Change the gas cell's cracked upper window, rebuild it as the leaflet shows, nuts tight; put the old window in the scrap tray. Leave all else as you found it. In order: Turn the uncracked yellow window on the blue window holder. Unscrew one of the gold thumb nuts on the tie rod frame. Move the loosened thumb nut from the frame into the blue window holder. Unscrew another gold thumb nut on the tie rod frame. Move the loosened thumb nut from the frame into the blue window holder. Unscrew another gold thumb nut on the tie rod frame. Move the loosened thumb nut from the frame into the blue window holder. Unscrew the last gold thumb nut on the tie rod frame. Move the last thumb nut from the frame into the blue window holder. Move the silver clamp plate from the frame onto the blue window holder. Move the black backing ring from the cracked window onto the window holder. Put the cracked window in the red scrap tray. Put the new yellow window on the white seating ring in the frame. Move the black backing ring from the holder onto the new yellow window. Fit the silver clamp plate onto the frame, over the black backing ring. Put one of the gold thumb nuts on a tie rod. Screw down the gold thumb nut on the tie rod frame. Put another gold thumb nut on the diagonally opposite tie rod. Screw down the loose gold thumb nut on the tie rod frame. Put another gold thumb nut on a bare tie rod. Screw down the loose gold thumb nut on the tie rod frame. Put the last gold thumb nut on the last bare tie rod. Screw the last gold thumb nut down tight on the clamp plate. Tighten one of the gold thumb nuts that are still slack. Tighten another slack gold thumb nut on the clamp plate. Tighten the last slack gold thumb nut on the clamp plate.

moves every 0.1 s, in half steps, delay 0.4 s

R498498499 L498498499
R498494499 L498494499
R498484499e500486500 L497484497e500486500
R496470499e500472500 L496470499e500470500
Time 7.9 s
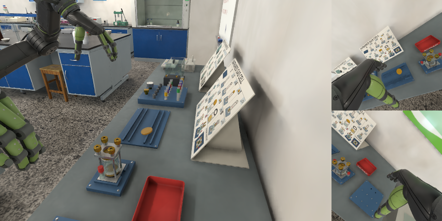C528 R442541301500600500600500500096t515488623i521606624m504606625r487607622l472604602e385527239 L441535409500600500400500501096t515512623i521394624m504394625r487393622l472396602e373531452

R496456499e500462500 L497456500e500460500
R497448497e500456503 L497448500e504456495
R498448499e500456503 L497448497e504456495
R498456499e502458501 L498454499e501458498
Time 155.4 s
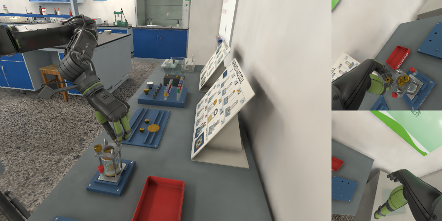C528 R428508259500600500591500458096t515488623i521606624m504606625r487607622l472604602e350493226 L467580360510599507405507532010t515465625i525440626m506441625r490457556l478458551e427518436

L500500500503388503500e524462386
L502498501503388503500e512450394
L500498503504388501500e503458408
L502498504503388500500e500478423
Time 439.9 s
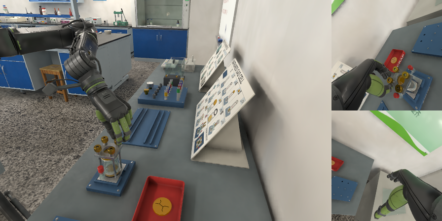C528 R428508259500600500591500458096t515488623i521606624m504606625r487607622l472604602e351494227 L467581360513599504418508557016t515468624i524437625m506437625r490460566l479461560e420522444

Lt501487497i498505498m500503498r500500497l501500497
Lt501491497i499504498m500502498
Lt501490497i499506498r500500497l501500497
L497498500500518500500t502489496i499507497m500503498r500500497l501500497
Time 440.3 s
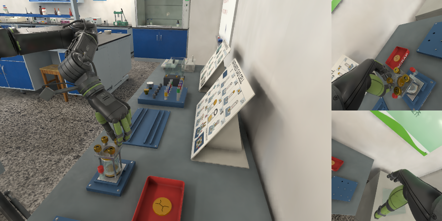C528 R428508259500600500591500458096t515488623i521606624m504606625r487607622l472604602e351494226 L468581360513599505415509552014t515469625i524439626m506441625r490460566l479461560e421522444

L497498500500542500500
L499498502500556500500r500500497l500500498
L496498502500560500500t500490497m500503499r500500497l500500498
L496498502500562500500
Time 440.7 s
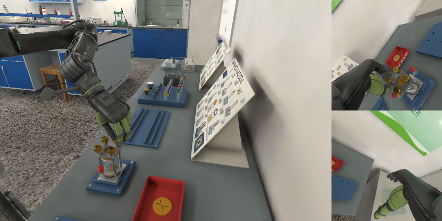C528 R428508259500600500591500458096t515488623i521606624m504606625r487607622l472604602e351494226 L467581360513599505416508553011t514466624i524439626m506441624r490460562l479461556e420522445

L499498502500562500500i498509498r500499498l500499498
L499498502500560500500
L497498500500560500500t498489497i498510497
L497498500500562500500r499499499l500499499
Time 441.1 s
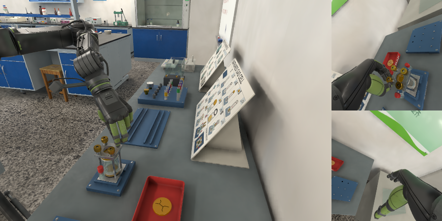C528 R428508259500600500591500458096t515488623i521606624m504606625r487607622l472604602e351494226 L467581360513599499445508583011t516466624i524438625m506442624r491460559l479461554e416522448

Re502500501 L499498502500572500500t498491497i499509497m500502499e529526470
L499498502498588499500r499499499l500499499
L497498500498598499500r500498499l500499499
L498498499500602500500t497489497i498510497m500503499
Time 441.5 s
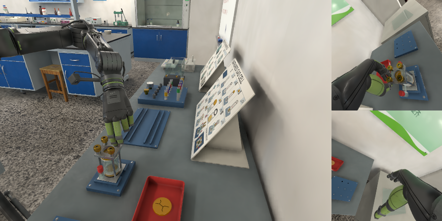C528 R428508259500600500591500458096t515488623i521606624m504606625r487607622l472604602e351494226 L468581360511599493486508599011t516466624i524438626m506442624r491459557l479460552e418523446

L498500499500606500500t498491498m500501500
L498498499501608498500t498490497e553502390
L497498500501608498500e550486382
L499498502501606498500t499488496i499512496m500501500
